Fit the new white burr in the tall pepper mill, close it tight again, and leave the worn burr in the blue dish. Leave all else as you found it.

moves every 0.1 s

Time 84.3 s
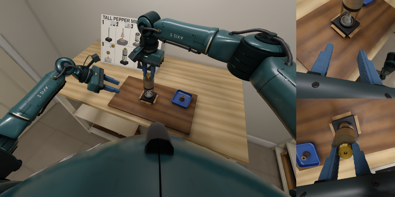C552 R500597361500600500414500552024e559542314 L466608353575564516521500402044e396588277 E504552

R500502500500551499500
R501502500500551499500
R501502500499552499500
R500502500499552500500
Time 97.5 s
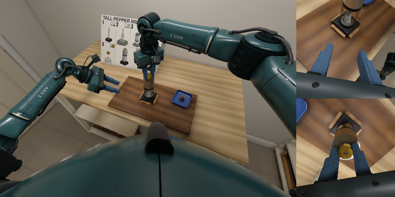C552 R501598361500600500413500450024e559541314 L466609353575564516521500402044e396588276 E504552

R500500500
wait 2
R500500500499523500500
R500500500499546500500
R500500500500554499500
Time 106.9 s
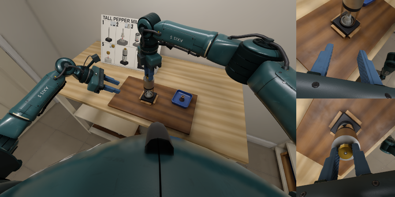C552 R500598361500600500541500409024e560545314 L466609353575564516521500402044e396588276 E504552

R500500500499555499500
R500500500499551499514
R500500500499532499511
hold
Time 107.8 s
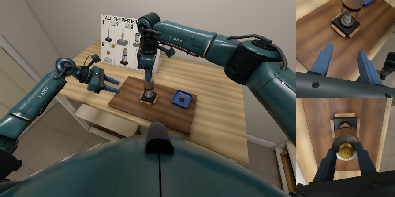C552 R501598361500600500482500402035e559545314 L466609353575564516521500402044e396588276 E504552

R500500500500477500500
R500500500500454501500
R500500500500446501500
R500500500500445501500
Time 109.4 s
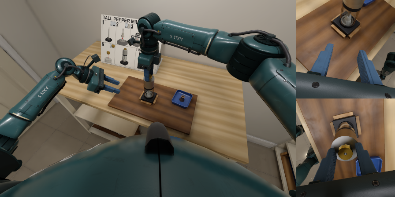C552 R501598361500600500527500596035e559543314 L466609353575564516521500402044e396588276 E504552

R500500500500446501500
R500500500500446501500
R500500500500445501500
R500500500500446501500
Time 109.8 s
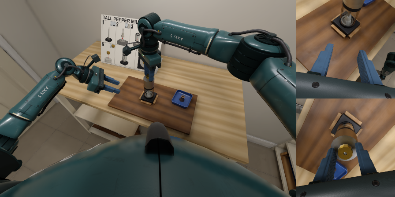C552 R501598361500600500446500584035e559542314 L466609353575564516521500402044e396588276 E504552

R500500500500446500500
R500500500500445500500
R500500500500445501500
R500500500500446501500
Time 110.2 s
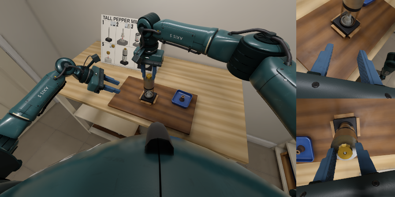C552 R501598361500600500401500517035e559542314 L466609353575564516521500402044e396588276 E504552

R500500500500446501500
R500500500500449501500
R500500500500469500500
R500500500500490500500
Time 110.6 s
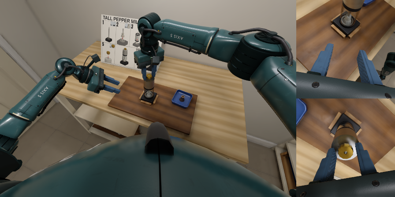C552 R501598361500600500413500451035e559542314 L466609353575564516521500402044e396588276 E504552

hold
R500500500500500500465
hold
hold
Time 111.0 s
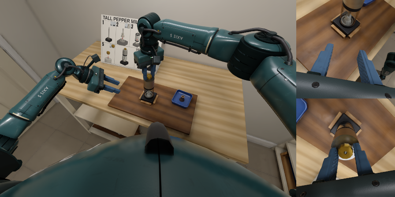C552 R501598361500600500413500450025e559542314 L466609353575564516521500402044e396588276 E504552

hold
hold
hold
R500500500500523500500
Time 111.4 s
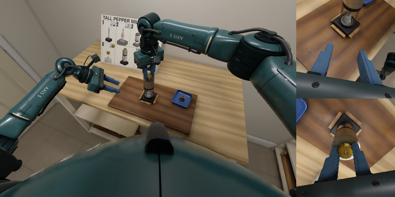C552 R501598361500600500411500454024e559542314 L466609353575564516521500402044e396588276 E504552

R500500500500546499500
R500500500500553499500
R500500500500552499500
R500500500500553499500
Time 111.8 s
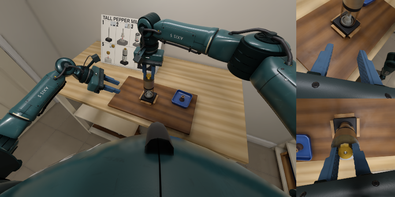C552 R501598361500600500403500523024e559542314 L466609353575564516521500402044e396588276 E504552

R500500500500553499500
R500501499500553499500
R500501499500554499500
R500501500499553499500
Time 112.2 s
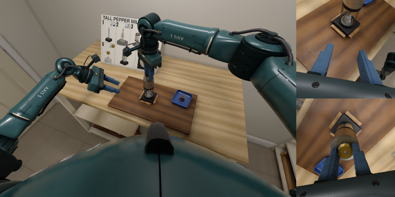C552 R501598361500600501459499591024e560542314 L466609353575564516521500402044e396588276 E504552

R500501500499553499500
R500501500499553499500e498506500
R500501500500554499500
R500501500500554499500
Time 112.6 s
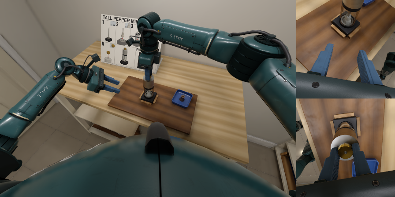C552 R500598361500600501538499593024e559543314 L466608353575564516521500402044e396588276 E504552

R500501500499553499500
R500501500499553500500
R500501500500553500500
R500501500500553500500
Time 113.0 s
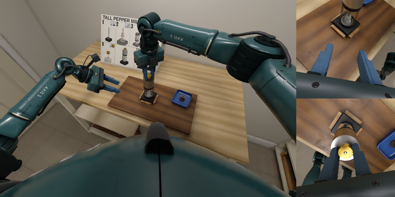C552 R501598361500600500589500546024e560543314 L466608353575564516521500402044e396588277 E504552

R500500501499554500500
R500500501499553499500
R499501500500554499500
R500501500500554499500
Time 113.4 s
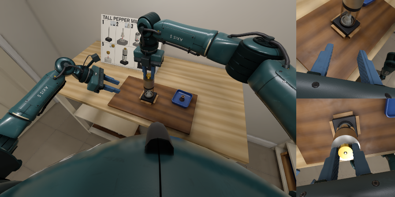C552 R501598361500600500590500457024e559544314 L466608353575564516521500402044e396588276 E504552

R500500501500554499500
R500500501500554499500
R500500500500554499500
R500500500500554499500
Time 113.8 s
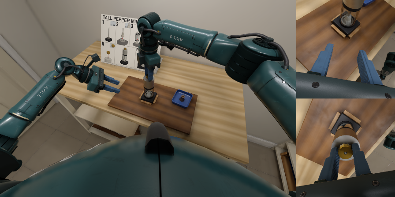C552 R501598361500600500532500405024e559544314 L466608353575564516521500402044e396588276 E504552

R500500500500550499500
R500500500500533500500
hold
hold
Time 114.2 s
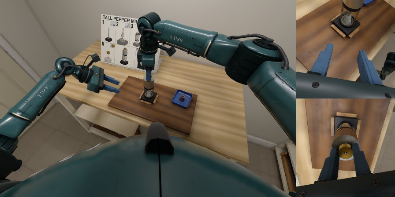C552 R501598361500600500494500400024e559545314 L466608353575564516521500402044e396588276 E504552

hold
R500500500500502500515
hold
hold
hold
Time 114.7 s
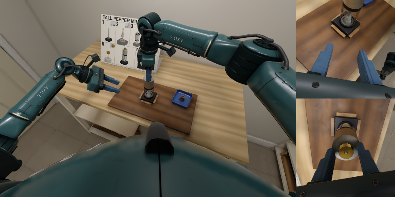C552 R501598361500600500493500400039e560545314 L466608353575564516521500402044e396588276 E504552

R500498500499500500504
R500493500
R501484499501500500510
R502476498
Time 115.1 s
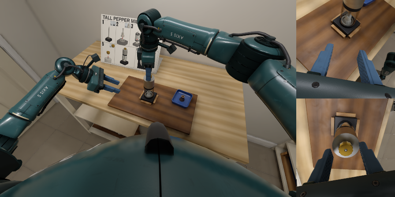C552 R501594361500600500493500400052e560543314 L466608353575564516521500402044e396588276 E504552

R507474494503500501509
R513478487507500503500
R520485480510500505509
R525488474512500506500
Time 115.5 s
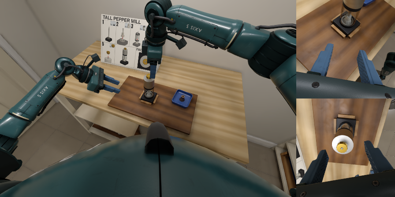C552 R506585355495599510493510401070e574540312 L466608353575564516521500402044e396588276 E504552

R526490472513500506508
R524491474512500505500
R519493479509500504500
R513496486506500503500
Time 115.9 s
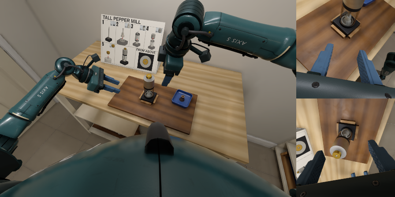C552 R517581344487595529491528404078e594540305 L466608353575564516521500402044e396588276 E504552

R507498494503500502500
R502499498
R500500499500500500503
hold
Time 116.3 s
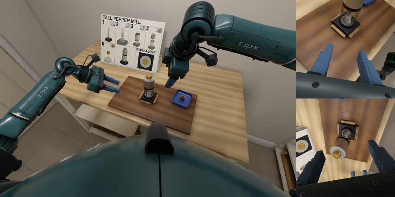C552 R518580343486594531491530405078e597540303 L466608353575564516521500402044e396588276 E504552

hold
hold
hold
hold
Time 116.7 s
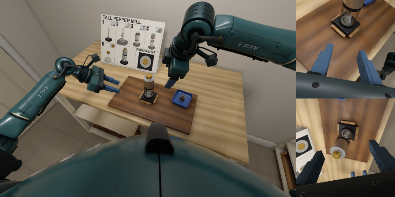C552 R518580343486594531491530405081e597541303 L466608353575564516521500402044e396588276 E504552

hold
hold
hold
hold
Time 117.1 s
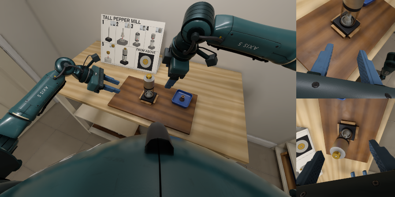C552 R518580343486594531491530405081e597541303 L466608353575564516521500402044e396588276 E504552

done
